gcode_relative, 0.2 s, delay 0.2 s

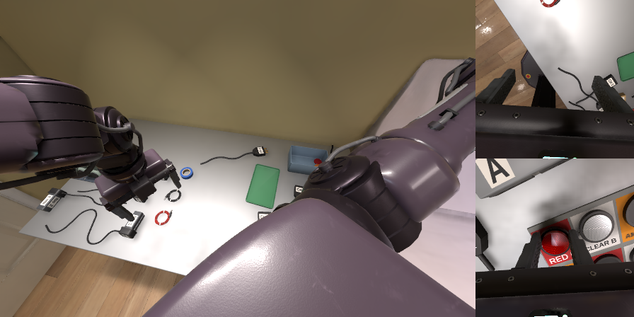R 38 -541 808, 1 -3 -100, -96 -29 0, 39. L 374 -38 1121, 0 0 -100, 0 -100 0, 110. Base. Camera 108 -57 1494, 45 -43 -78, -69 -72 0

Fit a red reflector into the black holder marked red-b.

T1 G91 G1 X-0.4 Y0.4 Z-0.9 A0.0 B0.0 C0.0 S26.6
